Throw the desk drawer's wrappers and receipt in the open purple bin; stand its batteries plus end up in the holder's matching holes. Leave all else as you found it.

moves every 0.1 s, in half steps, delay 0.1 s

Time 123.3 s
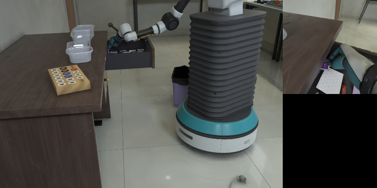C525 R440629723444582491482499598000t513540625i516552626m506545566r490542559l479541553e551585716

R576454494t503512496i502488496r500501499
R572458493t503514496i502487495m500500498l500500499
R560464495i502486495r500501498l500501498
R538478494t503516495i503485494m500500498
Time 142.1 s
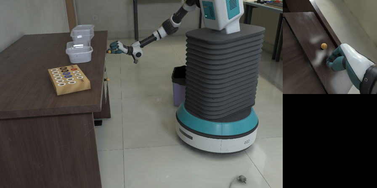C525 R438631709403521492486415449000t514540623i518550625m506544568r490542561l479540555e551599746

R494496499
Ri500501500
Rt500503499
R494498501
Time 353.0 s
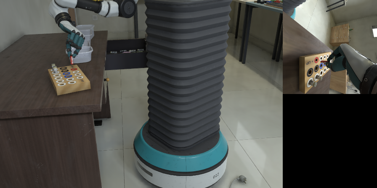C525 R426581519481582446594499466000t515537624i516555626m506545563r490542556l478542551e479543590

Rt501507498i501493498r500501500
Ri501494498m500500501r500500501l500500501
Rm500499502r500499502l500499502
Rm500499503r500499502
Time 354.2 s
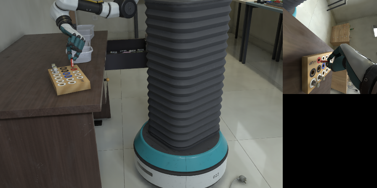C525 R426583519480582446594500466000t515537624i516556626m506544566r490542559l478541553e479544590

hold
R506502498
R509506499
R510508500
R508504502
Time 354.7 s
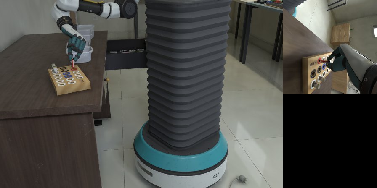C525 R427584519480582446594500466000t515537624i516556626m506544566r490542559l478541553e480544590

R507502500
R504500499
hold
hold
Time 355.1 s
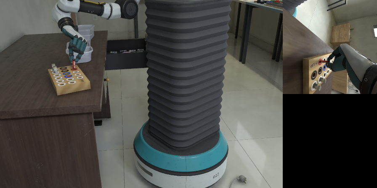C525 R427585519480582446594500466000t515537624i516556626m506544566r490542559l478541553e480545590

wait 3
R502498499
R501500497
R501500497
R502500499
R503500501
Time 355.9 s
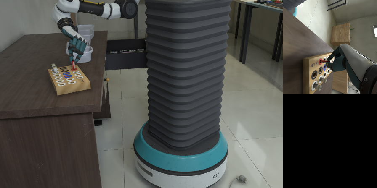C525 R427585519480582446594500466000t515537624i516556626m506544566r490542559l478541553e480544590

R503502501
R503506501
R502508499
hold
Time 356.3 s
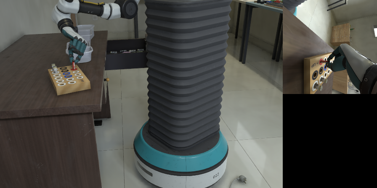C525 R427587519480582446594500466000t515537624i516556626m506544566r490542559l478541553e480544590

hold
R503496501
hold
hold
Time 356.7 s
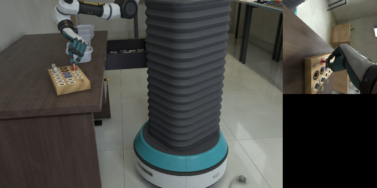C525 R427587519480582446594500466000t515537624i516556626m506544566r490542559l478541553e480544590

hold
R502502499
R500508500
R500512500
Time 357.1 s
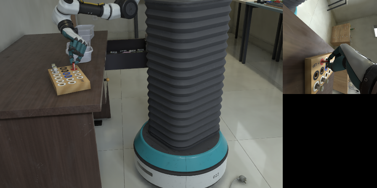C525 R427588519480582446594500466000t515537624i516556626m506544566r490542559l478541553e480544590

R501512502
R501510502
hold
R502500499
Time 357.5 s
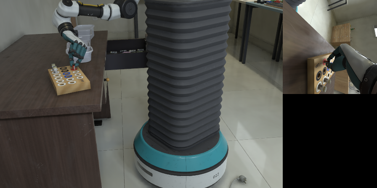C525 R427591519481582446594500466000t515537624i516556626m506544566r490542559l478541553e480544590

R502498499500500500500
hold
hold
R502496499t501505499i501495499m500500501l501500501
R502494499t500502500i500498500m500500501l500500501
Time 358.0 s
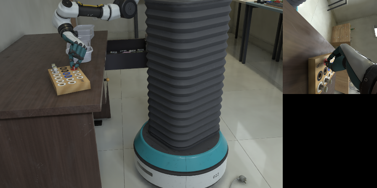C525 R427591519481582446594500466000t515537624i516556626m506544566r490542559l478541553e479544590

R502490499t500499500i500501500m500500499l500500499
R503484501t500497499i500503499m500500499l500500499
R503476501t500495499i500505499
R503468501t500494500i499506499m500499503r500500502l500500502
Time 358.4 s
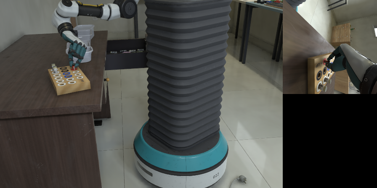C525 R427589519481582446594500466003t515534624i516559626m506544566r490542559l478541553e480544590

R502464499t500498500i499504499m500498504r500500503
R502466499i499501500m500498504r500500504l501498503
R503476498t500501500m500499503l501498503
Rm500500502r500500502l501499503
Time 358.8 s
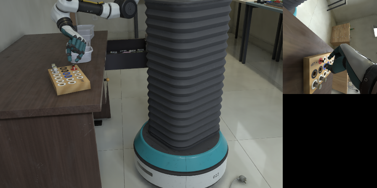C525 R427583519481582446594500466006t515531624i515563626m506542571r490541563l479539556e479544590

Ri500499500m500501502r500500502
Rl500500502
Rm500501502r500499501
Rr500499501
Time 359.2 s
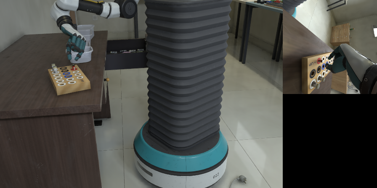C525 R427583519481582446594500466006t515531624i515562626m507543573r490541565l478539559e480544590

hold
Rm500501501
hold
R510496510498496497500t500488500i500512500
R526498528496492491500t500479500i500521500
R548498552493486483500
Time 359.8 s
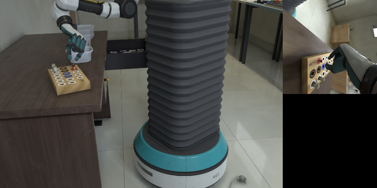C525 R428583521484581444595497468023t515521625i515573626m507544574r490540566l478539559e480545592

R568500572489480476500
R581498590486476473500t500496500
R589500602488474472500
R588504612494474473500
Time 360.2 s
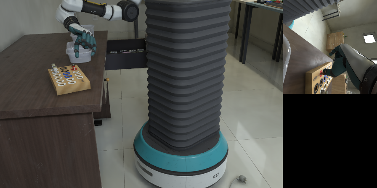C525 R441583534502579438596482480038t515510624i515583626m507544574r490540566l478539559e483552609

R584510617499478474500
R578516621508484476500
R570520624513490477500
R563524624520492479500
